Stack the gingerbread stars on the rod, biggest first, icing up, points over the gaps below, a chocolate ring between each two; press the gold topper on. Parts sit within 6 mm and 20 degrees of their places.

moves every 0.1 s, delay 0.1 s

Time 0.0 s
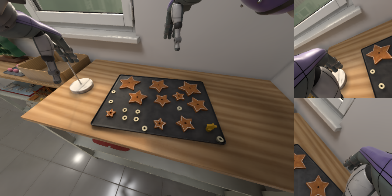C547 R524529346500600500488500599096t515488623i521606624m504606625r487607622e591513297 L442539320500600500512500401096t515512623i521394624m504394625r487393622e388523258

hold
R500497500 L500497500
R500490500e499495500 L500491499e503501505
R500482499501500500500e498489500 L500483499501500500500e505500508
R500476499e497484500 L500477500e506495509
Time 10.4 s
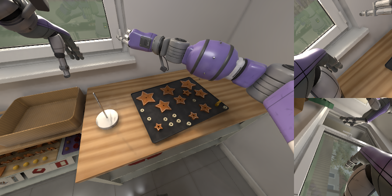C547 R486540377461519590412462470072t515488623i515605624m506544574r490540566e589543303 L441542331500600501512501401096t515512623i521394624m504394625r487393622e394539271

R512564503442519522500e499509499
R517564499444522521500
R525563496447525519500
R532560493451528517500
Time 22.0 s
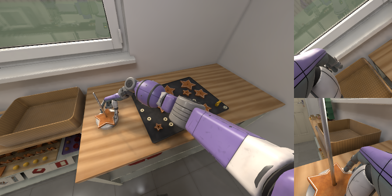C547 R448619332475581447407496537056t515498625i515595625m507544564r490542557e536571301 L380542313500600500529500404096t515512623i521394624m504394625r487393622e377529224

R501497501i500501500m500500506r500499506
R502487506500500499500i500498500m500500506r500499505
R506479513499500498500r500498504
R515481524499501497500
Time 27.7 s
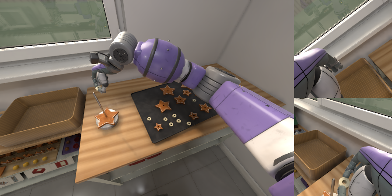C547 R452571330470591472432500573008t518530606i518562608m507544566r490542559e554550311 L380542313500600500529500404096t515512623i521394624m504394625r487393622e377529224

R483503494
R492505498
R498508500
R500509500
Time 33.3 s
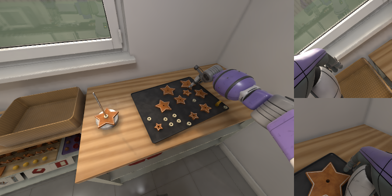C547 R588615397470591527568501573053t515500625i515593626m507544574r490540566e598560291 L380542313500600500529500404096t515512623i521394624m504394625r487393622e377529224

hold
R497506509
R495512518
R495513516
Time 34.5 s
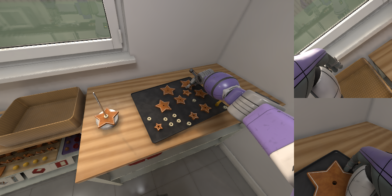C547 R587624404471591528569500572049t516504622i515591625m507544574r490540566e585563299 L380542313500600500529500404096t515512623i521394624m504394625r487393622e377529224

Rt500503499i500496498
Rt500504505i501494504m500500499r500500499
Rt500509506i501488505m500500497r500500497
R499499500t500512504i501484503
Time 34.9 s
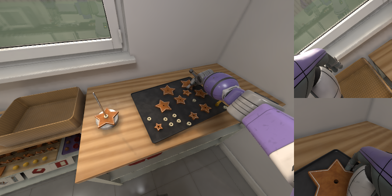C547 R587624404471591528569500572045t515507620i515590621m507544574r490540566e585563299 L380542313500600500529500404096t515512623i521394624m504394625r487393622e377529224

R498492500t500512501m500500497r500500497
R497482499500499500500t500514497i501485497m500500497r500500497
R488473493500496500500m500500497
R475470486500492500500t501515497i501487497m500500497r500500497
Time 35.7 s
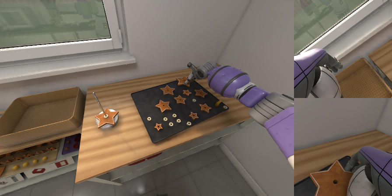C547 R572609396467591523557499582042t516510623i515590622m507544567r490541559e597559292 L380542313500600500529500404096t515512623i521394624m504394625r487393622e377529224

R457481477499486501500m500501497r500501498
R458480477499486500500
R457480477500485500500
R457480478499485501500
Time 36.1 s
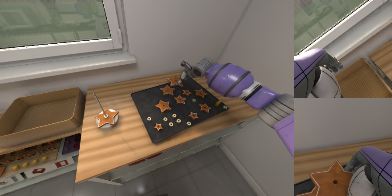C547 R554600386463592516539499592043t515509622i515590622m507545563r490542557e601558290 L380542313500600500529500404096t515512623i521394624m504394625r487393622e377529224

R457480478499486501500e498494505
R458480478500487500500e497493506
R458480477500486500500
R457479478500486501500
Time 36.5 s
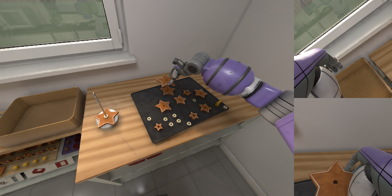C547 R535591375461592508519500598043t515509622i515590622m507545563r490542556e600555291 L380542313500600500529500404096t515512623i521394624m504394625r487393622e377529224

R457480478499486501500
R457480477499486500500
R459481478500486500500
R458480478500486500500e484493514
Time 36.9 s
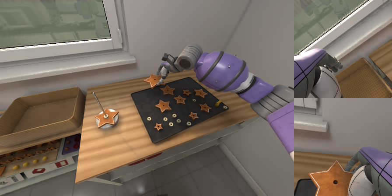C547 R516583365460591499498500600043t515509622i515590622m507545563r490542556e595554296 L380542313500600500529500404096t515512623i521394624m504394625r487393622e377529224

R457479478500487500500e481491515
R458480478500487500500
R458481478499486501500
R456482477499486501500
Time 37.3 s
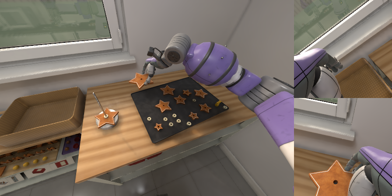C547 R498574355461592491477500597043t515509622i515590622m507545563r490542556e587551302 L380542313500600500529500404096t515512623i521394624m504394625r487393622e377529224

R457484478500487500500
R457488478500487500500
R459493479500487500500e472495510
R464497482500489501500e475496508
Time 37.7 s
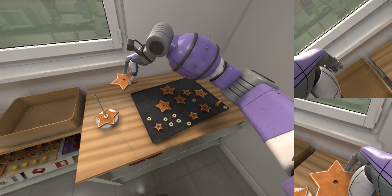C547 R478567345464592483458500591043t515509622i515590622m507545563r490542556e574549308 L380542313500600500529500404096t515512623i521394624m504394625r487393622e377529224

R480499490500494501500
hold
hold
hold
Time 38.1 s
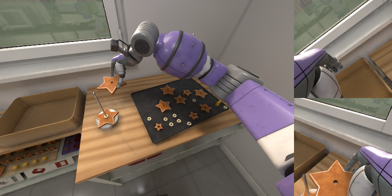C547 R469566339465591479448500586043t515509622i515590622m507545563r490542556e567548310 L380542313500600500529500404096t515512623i521394624m504394625r487393622e377529224

R486500493498500501500
R471500485496500501500
R464500481495500501500
R465500482495500502500
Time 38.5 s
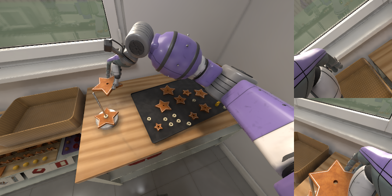C547 R462566336464590476448502585043t515509622i515590622m507545563r490542556e562548311 L380542313500600500529500404096t515512623i521394624m504394625r487393622e377529224

R474501487497500502500
R484502492499500502500
R492505496
R497507498
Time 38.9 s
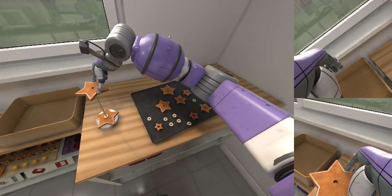C547 R451566330462588472448505585043t515509622i515590622m507545563r490542556e552549311 L380542313500600500529500404096t515512623i521394624m504394625r487393622e377529224

R499508499
R500509500
R501513500
R501518500
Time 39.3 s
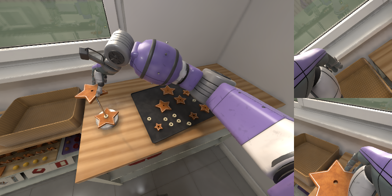C547 R450570330462588472448505585043t515509622i515590622m507545563r490542556e552552311 L380542313500600500529500404096t515512623i521394624m504394625r487393622e377529224

R500528500e504512496
R500538501
R501542500
R501542500
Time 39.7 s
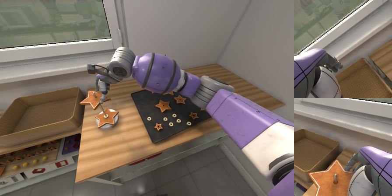C547 R450582330462588472448505585043t515509622i515590622m507545563r490542556e554558309 L380542313500600500529500404096t515512623i521394624m504394625r487393622e377529224

R500543500
R500542500
R500542500e500516492
R500537500500500500500
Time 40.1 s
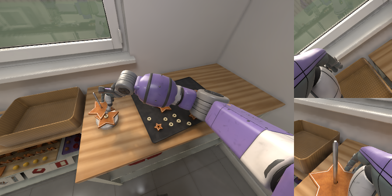C547 R450601330462588471448505585043t515509622i515590622m507545563r490542556e554568305 L380542313500600500529500404096t515512623i521394624m504394625r487393622e377529224

R500529500
R500519500t498509499i501487500r500501499
R500508500t500503500i500496500r500501500
Rt501500501i500500501r500499500
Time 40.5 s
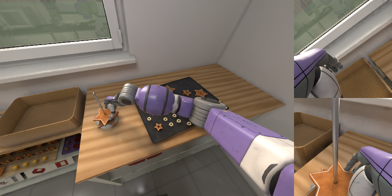C547 R450614330462588471448505585043t515509622i515590622m507545563r490542556e554572302 L380542313500600500529500404096t515512623i521394624m504394625r487393622e377529224

R501499500t501499501i500501502r500499501
Rt501499501i500502503
Rt501498501i500502503
Rt502497501i500503502
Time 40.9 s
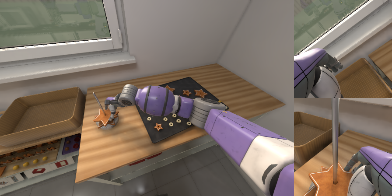C547 R450614330462588471448505585046t515507623i515592624m507545563r490542557e554573302 L380542313500600500529500404096t515512623i521394624m504394625r487393622e377529224

Rt500497501m500499503r500499502
R501498501t499496501m500499507r500499505
R505488504t498496500m500498507r500499505
R513478508501500501500t499497500i500499500m500499507r500499506
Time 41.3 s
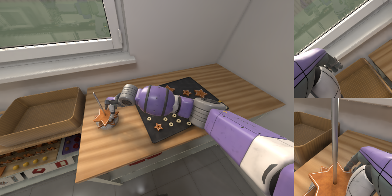C547 R450614330462588471448505585051t516503624i515595626m507544566r490541559e554572302 L380542313500600500529500404096t515512623i521394624m504394625r487393622e377529224

R527480514502501501500m500500505r500499505
R540488519502503501500t500503500i500498500m499501504r500500504
R546494519502506501500t500506496i500494496e540493495
R548497515502509500500t500510490i500489489
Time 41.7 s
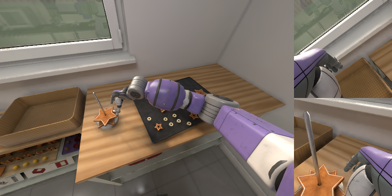C547 R461606336460588475450502586053t515501624i515594626m507543573r490540565e565569303 L380542313500600500529500404096t515512623i521394624m504394625r487393622e377529224

R551498511502512500500t501512483i501488485
R551500507501515499500t501509486i502489486
R552501507500517499500t501511491i502490492
R551502506500517499500t500502499i500501500e536496481
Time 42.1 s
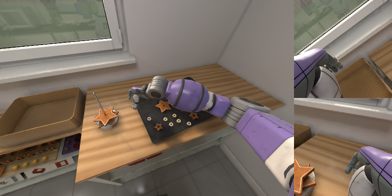C547 R483605341456589485466499594032t516514610i516579611m506544574r490540566e583568297 L380542313500600500529500404096t515512623i521394624m504394625r487393622e377529224

R550501506500516499500t500504498i500498498m501500499r500500499
R551501506500516499500t500503499i500496499m501500500r500499500
R550501506500516498500t500502499i500498498r500499500
R551501506499516498500t501503500i501496500m500500501r500500501
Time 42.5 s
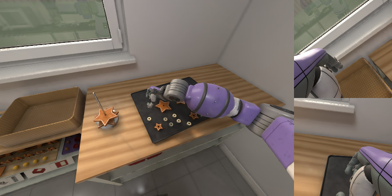C547 R506606344455589496491499600024t516520607i516575608m506544574r490540566e598566287 L380542313500600500529500404096t515512623i521394624m504394625r487393622e377529224

R550501506499516499500t500500499i500498499r500501500
R551501506500517499500t500503499i501495499m500500498r500501498e524487480
R549501506500516499500t500501500i500499500m499500500r500500499e521485482
R551502507500517498500t500501500i500497500e519486482
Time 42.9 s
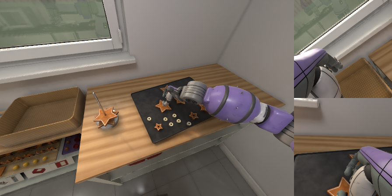C547 R528606348457590507516500599020t516522606i517571607m506544574r490541566e609562278 L380542313500600500529500404096t515512623i521394624m504394625r487393622e377529224

R551501507500517498500i500501501m500500501r500500501e517486483
R550501506500516499500r500500501
R550501506499516499500
R550502507499517499500
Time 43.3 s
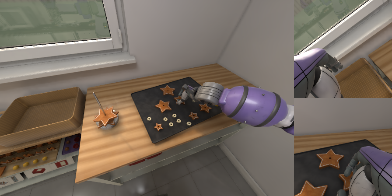C547 R551606351462591517541500591019t516523606i517570608m506544574r490540566e617555270 L380542313500600500529500404096t515512623i521394624m504394625r487393622e377529224

R548506507500517499500
R547510506500516499500
R543514505500514499500
R536516504500512499500
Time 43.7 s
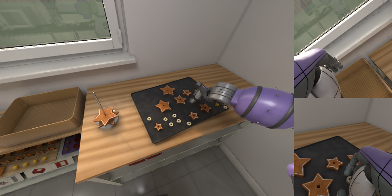C547 R573609354468591526562500578019t516523606i517570608m506544574r490540566e621551265 L380542313500600500529500404096t515512623i521394624m504394625r487393622e377529224

R521510503500507500500
R507503501
R500500500
hold
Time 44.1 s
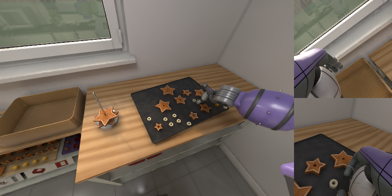C547 R583613355471591529571500571019t516523606i517570608m506544574r490540566e622551263 L380542313500600500529500404096t515512623i521394624m504394625r487393622e377529224

R499502502
R499512511
R499522520e488516515
R499525520
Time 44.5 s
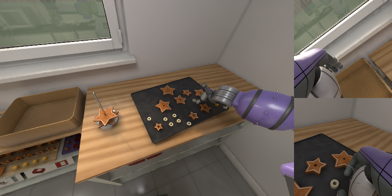C547 R583616357471591529571500571019t516523606i517570608m506544574r490540566e620554265 L380542313500600500529500404096t515512623i521394624m504394625r487393622e377529224

R500522515
R500519507
R499517503t501502501i500497500
R499511501t501504501i500495500
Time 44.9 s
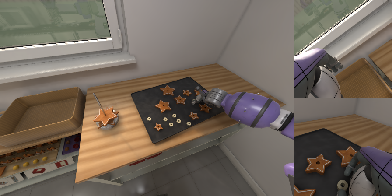C547 R583626364471591529570500571019t516523606i517570608m506544574r490540566e615560269 L380542313500600500529500404096t515512623i521394624m504394625r487393622e377529224

Rt501504500i500495500
R501502499t500504500i500495500
Ri501495500
Ri501495500
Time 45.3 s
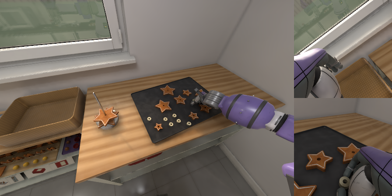C547 R583628364471591529570500571013t518526606i517565608m506544574r490540566e615562270 L380542313500600500529500404096t515512623i521394624m504394625r487393622e377529224

Rt500503500i501495500
R501500500t500502500i500497500
R501492499i500498499
R500481499t500503498i501496497m500500497r500500497
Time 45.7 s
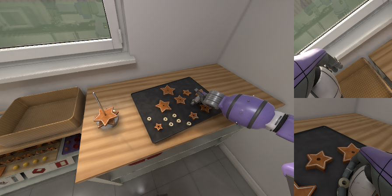C547 R583628364471591529571500571009t518528607i518561608m506544574r490540566e615562270 L380542313500600500529500404096t515512623i521394624m504394625r487393622e377529224

R500468500i501496497
R498461500500499500500t499500499i500498499m500500497r500500497
R486462497500494500500m500500497r500500497
R473469494499489500500m500500497
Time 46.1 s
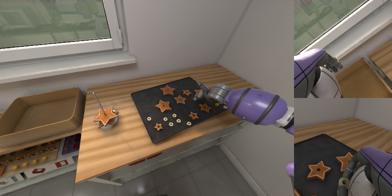C547 R582616364471591529570500571008t518530606i518562608m506544571r490540563e617556269 L380542313500600500529500404096t515512623i521394624m504394625r487393622e377529224

R462477491499485500500t500502500i500496499m500500497r500501497e501492504
R455481490500483500500m500500497e499495506
R453484489500482500500
R454485489500482500500i501496498
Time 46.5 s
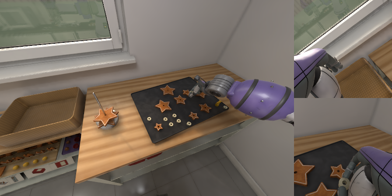C547 R567604360466591522554500584008t517529607i518561608m506544568r490541560e618553270 L380542313500600500529500404096t515512623i521394624m504394625r487393622e377529224

R454485489500482501500
R453484490500481501500
R452485489500481500500
R452485489500482500500e486502519
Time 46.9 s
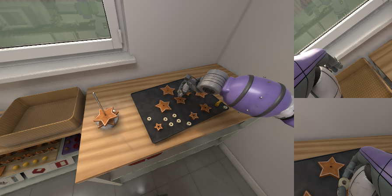C547 R546597355461591512529500596008t518530607i518561608m506544566r490541560e615554275 L380542313500600500529500404096t515512623i521394624m504394625r487393622e377529224

R454485489499482500500
R453484490499482500500
R453485490500482501500
R453485490500481501500
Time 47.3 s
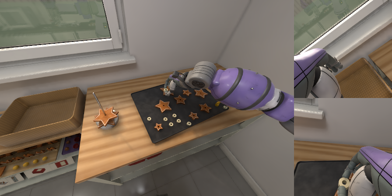C547 R525591349460592500501500600008t518530607i518561608m506544566r490541560e607556284 L380542313500600500529500404096t515512623i521394624m504394625r487393622e377529224

R453485489500482500500
R452484489500482500500e473497524
R452484489500482500500
R452484489500482501500
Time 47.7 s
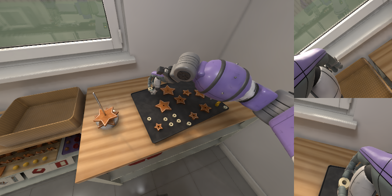C547 R504584344461592489473500596008t518530607i518561608m506544566r490541560e596556294 L380542313500600500529500404096t515512623i521394624m504394625r487393622e377529224

R453485490500482501500
R452484490500482500500
R452485489500482500500
R453486489500482500500e461490517
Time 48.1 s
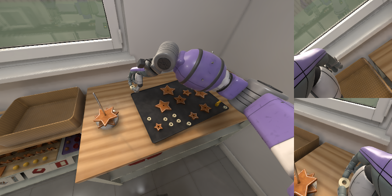C547 R482577339466592479447500585008t518530607i518561608m506544566r490541560e580555304 L380542313500600500529500404096t515512623i521394624m504394625r487393622e377529224

R452488488500482501500
R452491488500482501500
R455495488500484500500
R464498489500487500500
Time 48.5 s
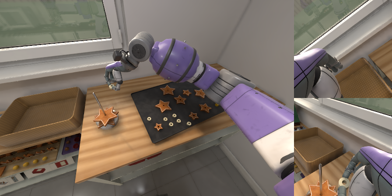C547 R462572334473591470426500567008t518530607i518561608m506544566r490541560e561551310 L380542313500600500529500404096t515512623i521394624m504394625r487393622e377529224

R479499493500492501500
R494500498
hold
hold
